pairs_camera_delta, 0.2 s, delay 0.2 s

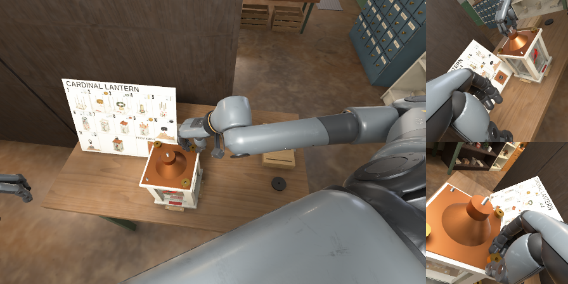R -64 18 617, -5 53 85, -93 -33 16, 14, tips 17 31 123, 25 60 125, 6 62 124, -14 43 56. L -434 137 418, 0 55 84, -60 67 -44, 45, tips 17 -16 123, 26 -77 125, 6 -77 125, -13 -40 66. Base. Head -23 57. Camera 1594, 0 -54 -84

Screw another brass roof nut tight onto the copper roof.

R: position x=+2 y=-2 z=+2 rotation rx=-0.2 ry=+9.8 rz=+14.5 grip=-14 thumb thumb_x=+7 thumb_y=+37 thumb_z=-18 index index_x=-2 index_y=-21 index_z=-9 middle middle_x=+0 middle_y=-19 middle_z=-9 ring ring_x=+0 ring_y=+0 ring_z=+0 | L: position x=+1 y=-1 z=+1 rotation rx=-0.1 ry=+0.0 rz=+0.0 thumb thumb_x=+0 thumb_y=+0 thumb_z=+0 index index_x=+1 index_y=+0 index_z=+0 middle middle_x=+0 middle_y=+0 middle_z=+0 ring ring_x=+0 ring_y=+0 ring_z=+0 | base forward=+0 left=+0 turn_left=+0.0
